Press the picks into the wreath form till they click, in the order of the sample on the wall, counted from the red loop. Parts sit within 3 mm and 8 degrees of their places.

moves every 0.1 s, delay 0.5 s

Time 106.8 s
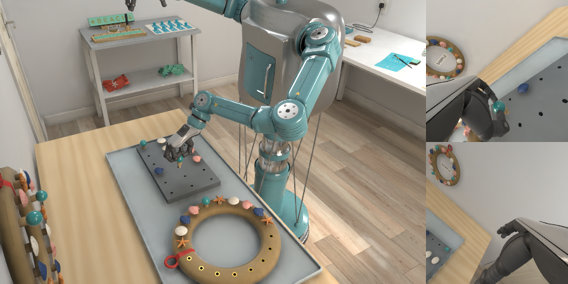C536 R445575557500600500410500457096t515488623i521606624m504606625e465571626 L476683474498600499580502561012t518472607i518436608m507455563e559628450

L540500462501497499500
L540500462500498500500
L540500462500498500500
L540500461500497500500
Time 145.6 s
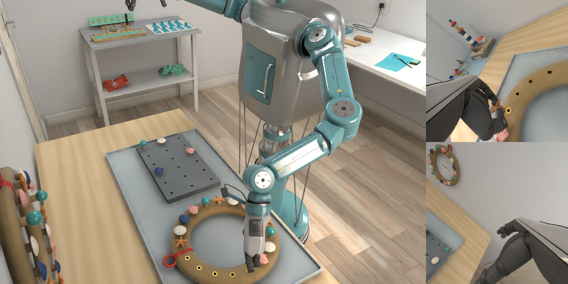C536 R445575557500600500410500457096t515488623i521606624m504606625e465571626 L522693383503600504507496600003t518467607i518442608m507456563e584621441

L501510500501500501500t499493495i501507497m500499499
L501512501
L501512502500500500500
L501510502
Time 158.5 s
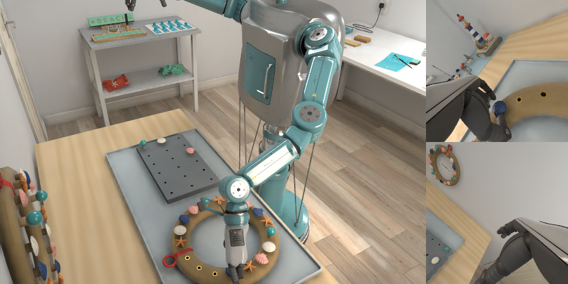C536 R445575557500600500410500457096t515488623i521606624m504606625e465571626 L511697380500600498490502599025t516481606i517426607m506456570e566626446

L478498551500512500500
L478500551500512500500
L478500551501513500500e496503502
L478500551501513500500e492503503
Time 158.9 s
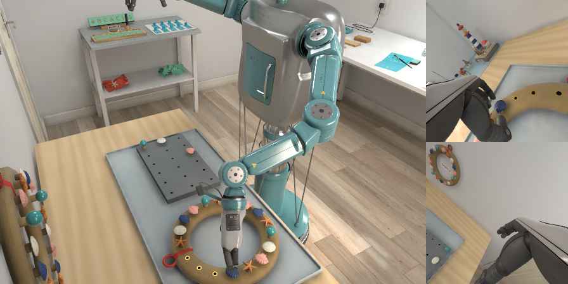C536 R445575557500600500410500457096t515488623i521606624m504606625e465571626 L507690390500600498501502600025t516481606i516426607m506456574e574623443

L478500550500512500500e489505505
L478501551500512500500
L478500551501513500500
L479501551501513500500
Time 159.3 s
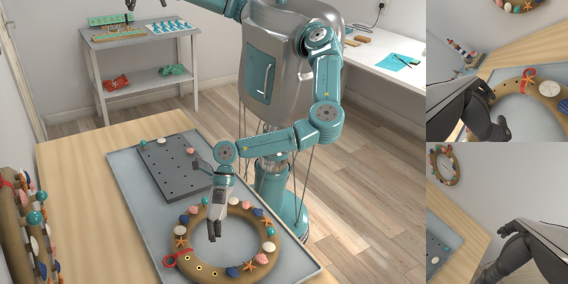C536 R445575557500600500410500457096t515488623i521606624m504606625e465571626 L498690412499600498519502598025t516481606i516426607m506456574e575625444

L479500550500512500500
L479500550500512500500e478506511
L478500550500512500500e477505512
L478500551501513500500e476507514
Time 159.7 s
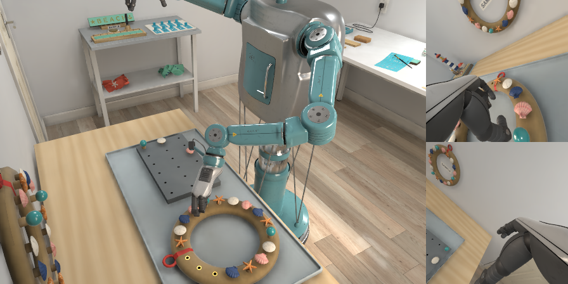C536 R445575557500600500410500457096t515488623i521606624m504606625e465571626 L489689434499600498537502593025t516481606i516426607m506456574e569628446

L479500551501513500500e476507517
L479500550500512500500e475506519
L478500550500512500500e474505521
L478501551500513500500e474505522
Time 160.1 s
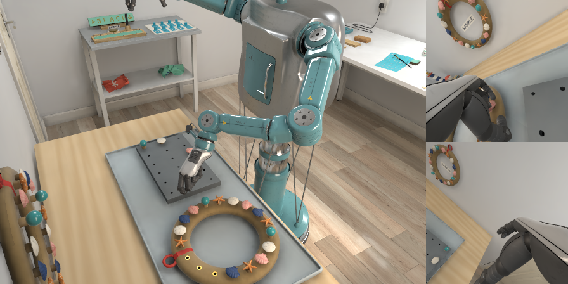C536 R445575557500600500410500457096t515488623i521606624m504606625e465571626 L480689456499600498554502584025t516481606i516426607m506456574e560632451

L479500551500513500500e474504524
L479500551500512500500e475503526
L479499551500512500500e475502528
L478500551501513500500e476501529
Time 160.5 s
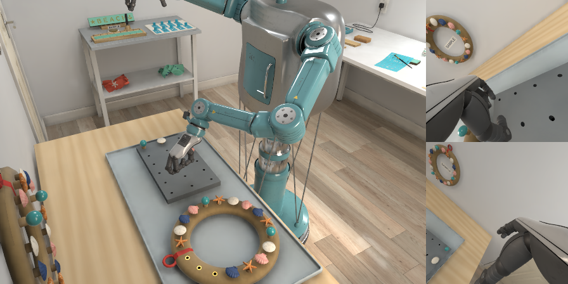C536 R445575557500600500410500457096t515488623i521606624m504606625e465571626 L471690478499600499568502573025t516481606i516426607m506456574e550634460

L478500550501513500500e478499531
L479500549500512501500e479498533
L482499545500511501500e481497531
L484501538500509500500
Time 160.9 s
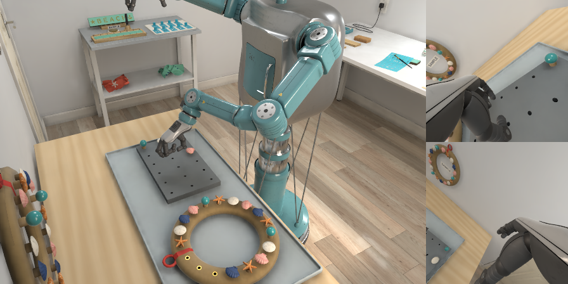C536 R445575557500600500410500457096t515488623i521606624m504606625e465571626 L462690501499600499581502559025t516481606i516426607m506456574e538636471

L490506524501506500500
L496510511
L499508503500501501500
hold
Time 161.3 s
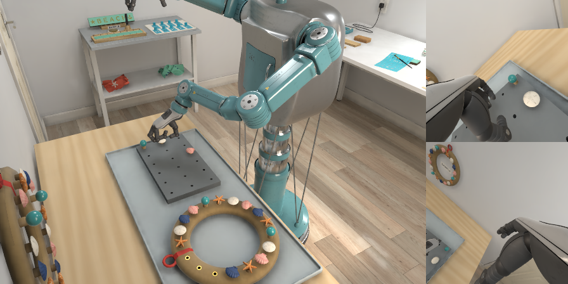C536 R445575557500600500410500457096t515488623i521606624m504606625e465571626 L453690522499600499590502543025t516481606i516426607m506456574e529635485

L500500500500500500500
hold
L500501500
L500506500
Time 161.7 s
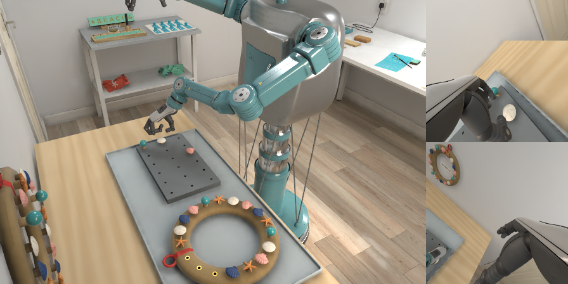C536 R445575557500600500410500457096t515488623i521606624m504606625e465571626 L449692531499600500593501536025t516481606i516426607m506456574e527635491

L500513500
L500516500
L500516500
L500513500
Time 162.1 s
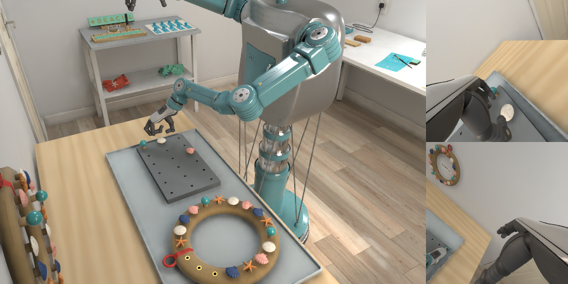C536 R445575557500600500410500457096t515488623i521606624m504606625e465571626 L449693531498600499593502536025t516481606i516426607m506456574e527636491

L500508501
L500504500
hold
hold
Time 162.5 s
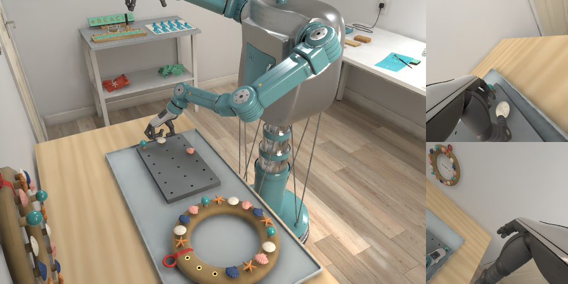C536 R445575557500600500410500457096t515488623i521606624m504606625e465571626 L449699531499600499593501536025t516481606i516426607m506456574e528638493

Lt500498500i500502500
Lt501492500i501508501
Lt501489500i501511501
Lt502491500i501505500
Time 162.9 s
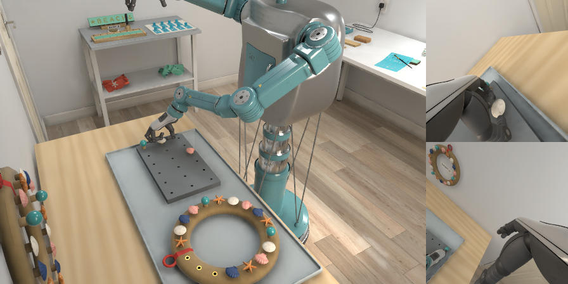C536 R445575557500600500410500457096t515488623i521606624m504606625e465571626 L449701531498600499593502536025t516481606i516426607m506456574e528639494

Lt500501500i500500499
L500502500t500502499i501502498m500500498
Li500504498m500500497
Lt500499499i501505499m500500497
L501500500m500500497
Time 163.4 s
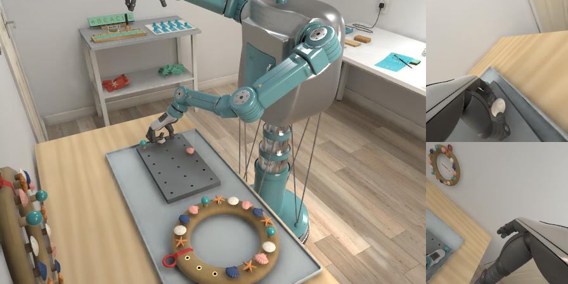C536 R445575557500600500410500457096t515488623i521606624m504606625e465571626 L449701532498600499593502536017t517475607i517432609m506456574e528639494

L501498500t500497500m500500497
L500497500m500500497
L499493500t500498499i500504499m500500497
L500489500m500500497
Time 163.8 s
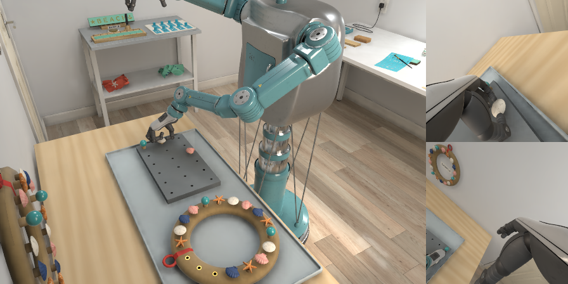C536 R445575557500600500410500457096t515488623i521606624m504606625e465571626 L449701532498600499593502536018t517477606i517433607m506456571e528639494

L500484500e497492493
L500483500m500499498
L500489499
L500496500
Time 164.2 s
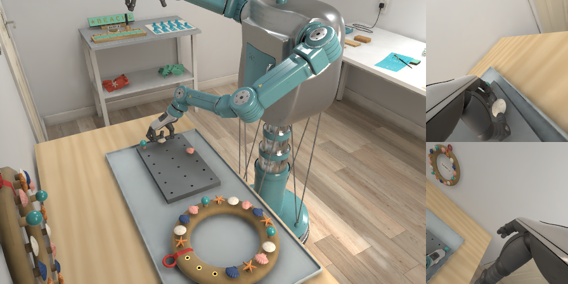C536 R445575557500600500410500457096t515488623i521606624m504606625e465571626 L449699532498600499593502536017t517476607i517432608m506456568e528638494

hold
hold
L500492498
L502484493500499500500
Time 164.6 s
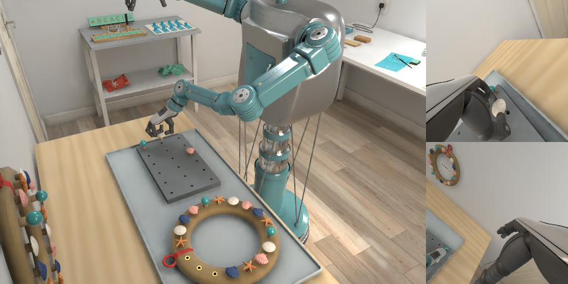C536 R445575557500600500410500457096t515488623i521606624m504606625e465571626 L449694532498600499593502536018t517476606i517432608m506455565e527636491

L507487480500497500500
L512494468500495500500
L515499458500494500500e516499468
L516500452500493500500e520498465
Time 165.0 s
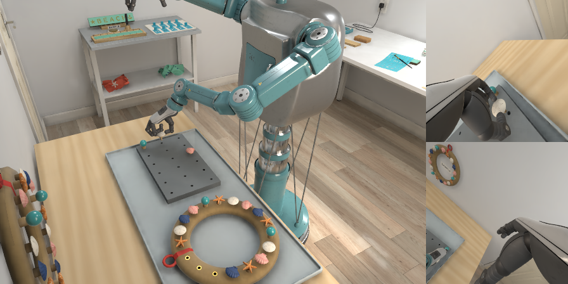C536 R445575557500600500410500457096t515488623i521606624m504606625e465571626 L449692531498600499593502536018t517476606i517432608m506455565e527635491

L517500449500492500500e522498466
L518500450500492499500
L518500450500493499500
L517500450500493500500
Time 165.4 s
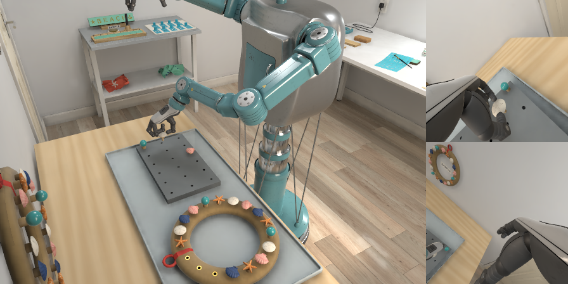C536 R445575557500600500410500457096t515488623i521606624m504606625e465571626 L453688519498600499591502542018t517476606i517432608m506455565e532635480

L517500449500492500500e525494474
L518501450500492500500e525492475
L518500450500493500500
L517500450500493500500
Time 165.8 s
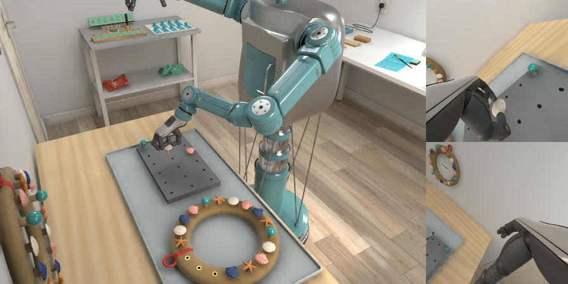C536 R445575557500600500410500457096t515488623i521606624m504606625e465571626 L461688497499600499586502552018t517476606i517432608m506455565e542634466

L517500449500492499500
L517500450500492499500
L518500450499493500500e522489485
L518500450499493500500
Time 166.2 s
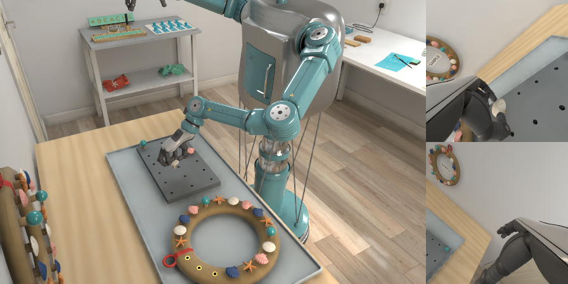C536 R445575557500600500410500457096t515488623i521606624m504606625e465571626 L468688475498600499579502561018t517476606i517432608m506455565e553631455

L517500449500493500500
L517500450500492500500
L518500450500492500500
L518500450500493500500
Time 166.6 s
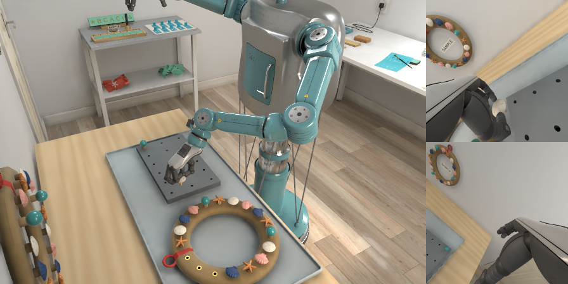C536 R445575557500600500410500457096t515488623i521606624m504606625e465571626 L476688453499600499572501570018t517476606i517432608m506455565e563628448

L518500449499493500500e511491494
L517500449499492500500e506490495
L517500450500492500500e504494497
L518500450500493500500e503498499
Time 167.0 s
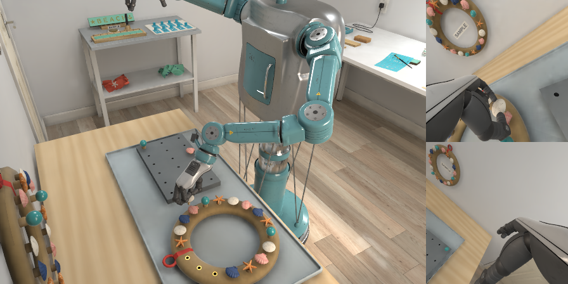C536 R445575557500600500410500457096t515488623i521606624m504606625e465571626 L483688431499600499563501577018t517476606i517432608m506455565e571625444

L518500450500493500500e499498500
L517500451500493500500t499499499i501505498e494497501
L515502456499493500500e490499502
L513504463499494500500
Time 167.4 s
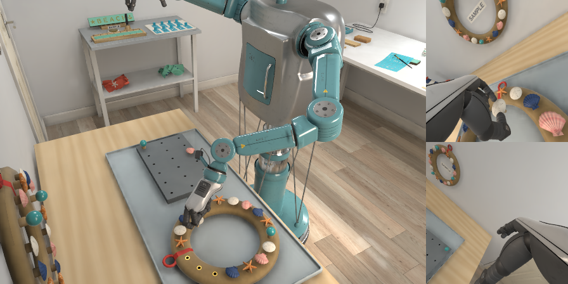C536 R445575557500600500410500457096t515488623i521606624m504606625e465571626 L490688409499600499554501584018t517476606i517432608m506455565e574621442

L509508475499496500500
L505510486499497500500
L502508494
hold
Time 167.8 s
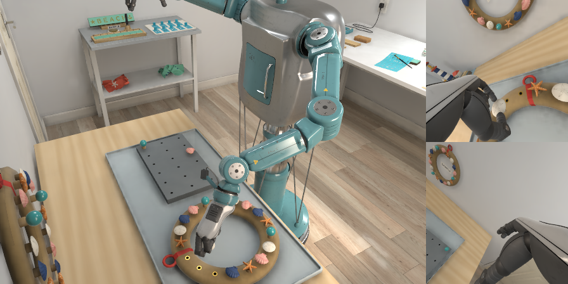C536 R445575557500600500410500457096t515488623i521606624m504606625e465571626 L498689388499600499545501589018t517476606i517432608m506455565e572621442

hold
hold
L500504500
L500508500
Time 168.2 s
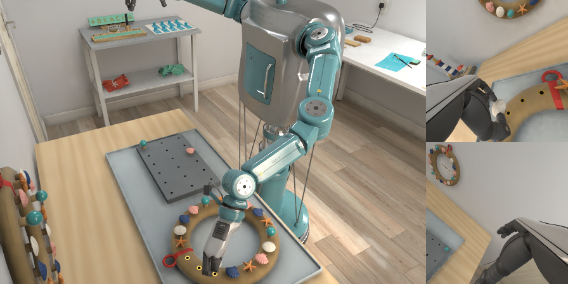C536 R445575557500600500410500457096t515488623i521606624m504606625e465571626 L500692380500600498541502591018t517476606i517432608m506455565e567622444

L499510501
L500510500
L500510500
L500510500
L501511501
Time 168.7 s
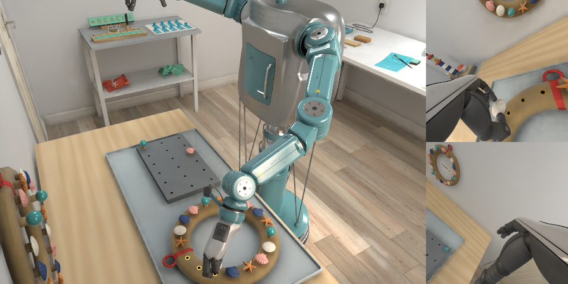C536 R445575557500600500410500457096t515488623i521606624m504606625e465571626 L500693380500600498541502591018t517476606i517432608m506455565e566623445

L502512501
L502511501501500500500
L502510501
hold
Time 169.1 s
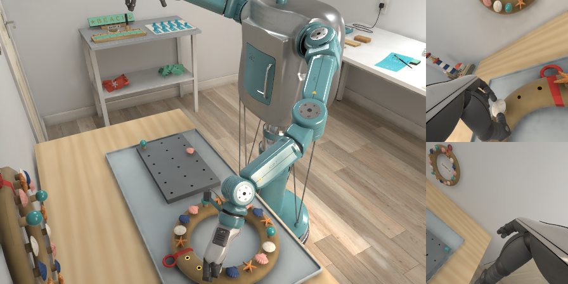C536 R445575557500600500410500457096t515488623i521606624m504606625e465571626 L500698380500600498541502591018t517477606i517432608m506455565e564625447

hold
L501505501i500503500
L500501500t500499500i500501500
L499501500t500501500i500499500
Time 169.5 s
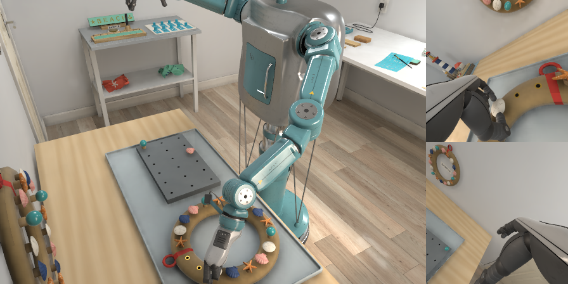C536 R446575558500600500410500457096t515488623i521606624m504606625e465571626 L500699380498600498541502591018t516476605i517432607m506455565e563626447

Lt500502500
L500500500t500503500i500498500
Lt500503500i500497500
L500497500
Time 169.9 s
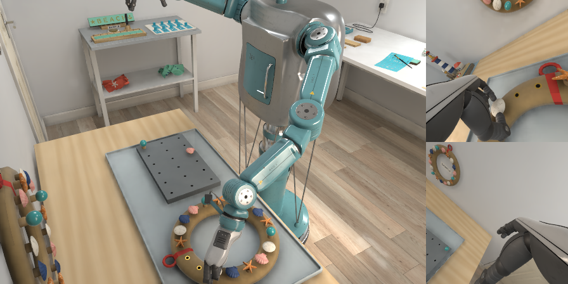C536 R445575558500600500410500457096t515488623i521606624m504606625e465571626 L500699380499600499541502591018t516476605i517432607m506455565e563626447

L500494500i500497500m500501503
L498488503500501500500t500501501i499497501m500501505
L496484509500503500500m500501507
L490485520500506500500m500500506
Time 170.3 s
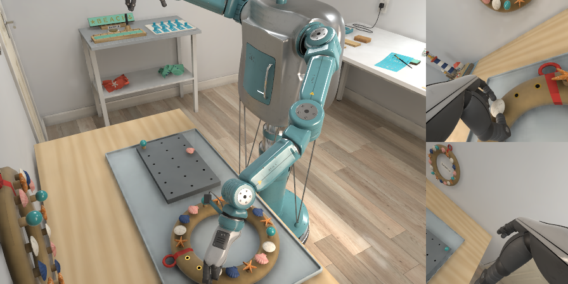C536 R445575557500600500410500457096t515488623i521606624m504606625e465571626 L500699380499600499541501591021t516479605i517430607m506455565e563626447

L485489532500508500500
L479495542500510500500m500500502e511496497
L477499548500512500500e505498498
L476500550501512500500e501501500
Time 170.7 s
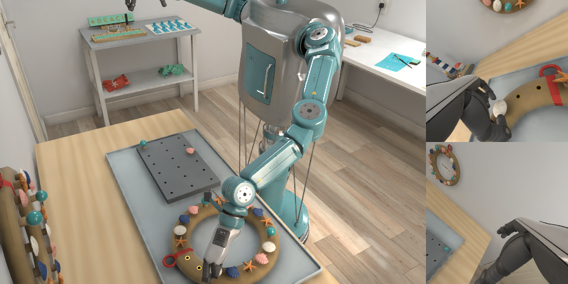C536 R445575557500600500410500457096t515488623i521606624m504606625e465571626 L500695381499600499542502591024t516480606i517426607m506456569e567624445

L475500551501512500500e497503502
L475500551500512500500
L475500551500513500500
L475501550501513500500
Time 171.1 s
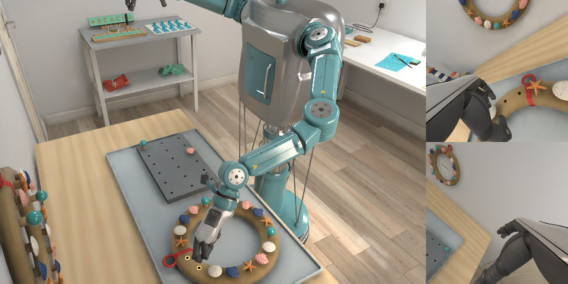C536 R445575557500600500410500457096t515488623i521606624m504606625e465571626 L493692396499600498554502584025t516481606i516426608m506456574e572622443

L475500550501512500500
L475500551500512500500e482504508
L475500550500512500500
L476500550500512500500
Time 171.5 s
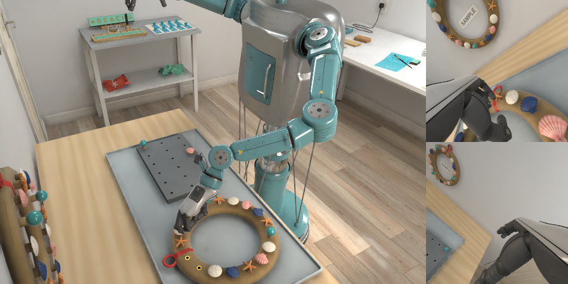C536 R445575557500600500410500457096t515488623i521606624m504606625e465571626 L482691418499600498568502573025t516481606i516426608m506457574e570624444

L476500551501512500500
L475500550500512500500
L475500550500512500500e474503516
L475500550500512500500e473501517
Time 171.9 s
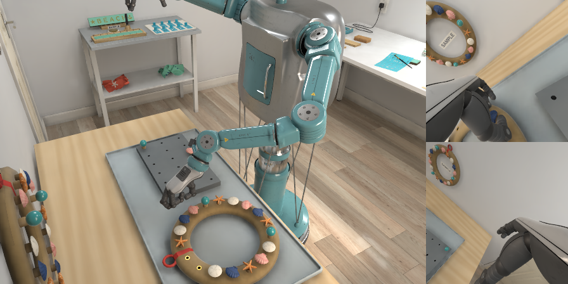C536 R445575557500600500410500457096t515488623i521606624m504606625e465571626 L471691441498600498581502559025t516481606i516426608m506457574e562627448

L475500550500512500500
L476500550500512500500
L476500550501512500500
L475500550501512500500
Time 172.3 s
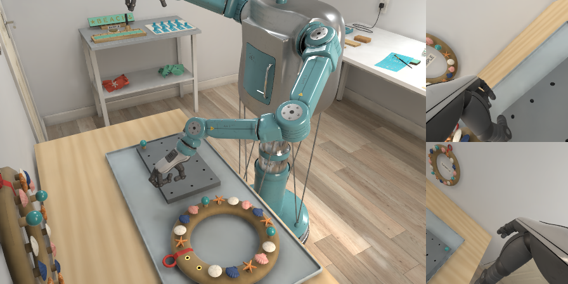C536 R445575557500600500410500457096t515488623i521606624m504606625e465571626 L461692463498600499590502544025t516481606i516426608m506457574e552629455

L475500551500512500500e473498531
L476500551500512501500e473496533
L476499549500512501500
L478500544500511500500
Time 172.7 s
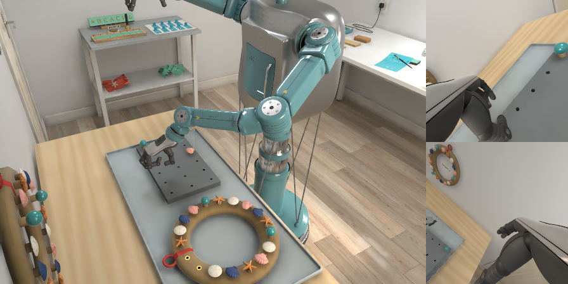C536 R445575557500600500410500457096t515488623i521606624m504606625e465571625 L451692485499600499596502527025t516481606i516426608m506457574e540631465

L481500538500509500500
L486501529500507501500
L491503520500505501500
L496503509
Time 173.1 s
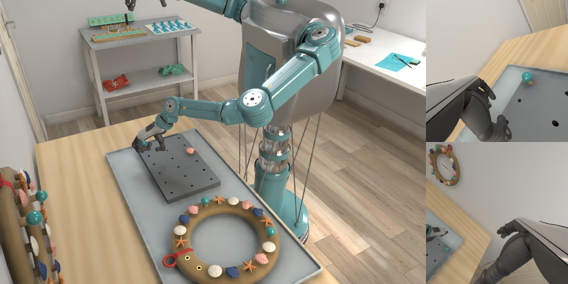C536 R445575557500600500410500457096t515488623i521606624m504606625e465571626 L440692507498600500600502509025t516481606i516426608m506457574e529630480

L499501503500501500500
L500500500
hold
L500501499t500498500i500503500
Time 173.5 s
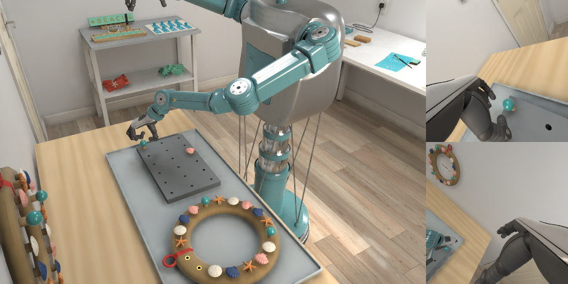C536 R445575557500600500410500457096t515488623i521606624m504606625e465571626 L433692522498600500600502496025t516481606i516426608m506457574e523628492

L499507499t500499500i500502500
L499512500t500497500i500504499m500500498
L500513501t500499500i500501500m500500501
L500511500i500502500m499500500
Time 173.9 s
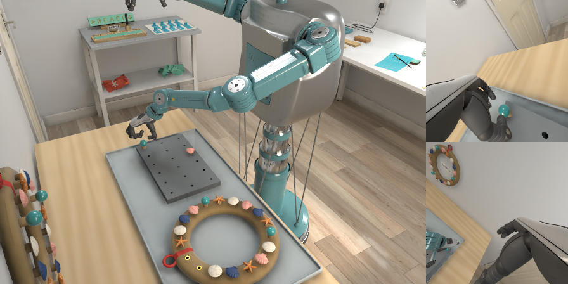C536 R445575557500600500410500457096t515488623i521606624m504606625e465571626 L432692523498600500600502494025t516481606i516426608m506457574e523628493

L500506500t500499500i500500501m500500501
Li500502500
Li500499500
hold
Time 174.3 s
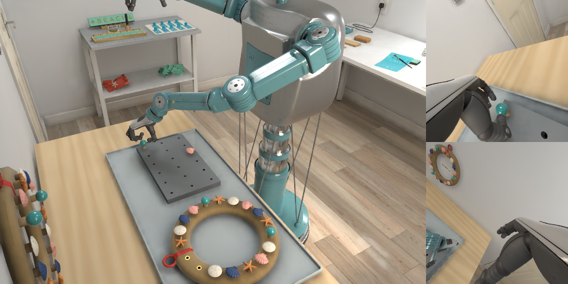C536 R445575557500600500410500457096t515488623i521606624m504606625e465571626 L432696523498600500600502495021t516478606i517429607m506457573e523630496

Lt501498500i501503500
Lt501495500i501505500
hold
Li500505500
Lt500498500i500505500
Li500503500
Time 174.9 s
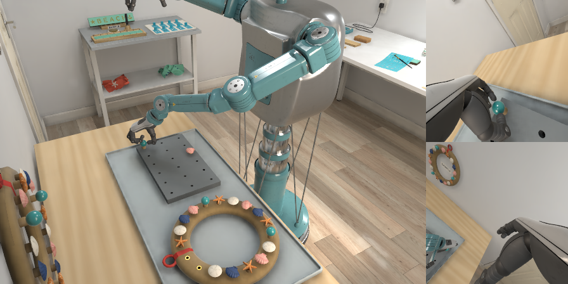C536 R445575557500600500410500457096t515488623i521606624m504606625e465571626 L432698523498600500600502494019t516477606i517430608m506457574e523630497

Lt500501499i500501499
Lt500498498i501503498m500500497
Lt500496498i501504497
L500499500m500500497
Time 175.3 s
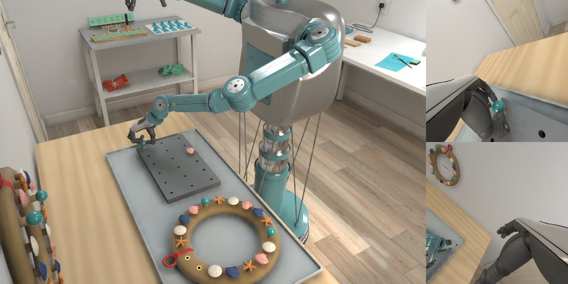C536 R445575557500600500410500457096t515488623i521606624m504606625e465571626 L432698523498600500600502494012t517473606i518435608m506457574e523630497

L500496500t501495499i501506498m500500497
L500492500t500495498i501507498m500500497
L500489500m500500497
L500485500m500500497
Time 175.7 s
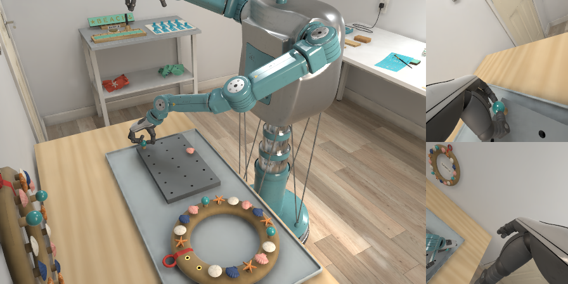C536 R445575557500600500410500457096t515488623i521606624m504606625e465571626 L432698523498600500600502495012t517473606i518436608m506456572e523630497

L500483500e498489489
L500489500m500500497e497490492
L500496500
hold
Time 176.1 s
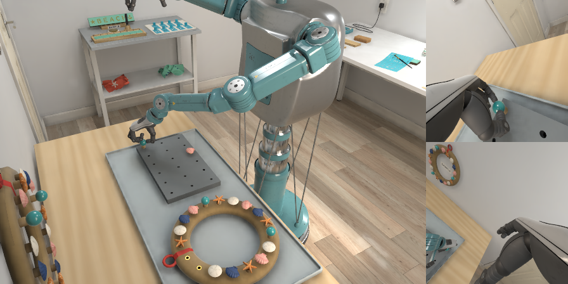C536 R445575557500600500410500457096t515488623i521606624m504606625e465571626 L432696523498600500600502495011t518472607i518436608m506456569e523629495

Lm500499498
L500499499
L501492498500499500500
L503486494500498500500
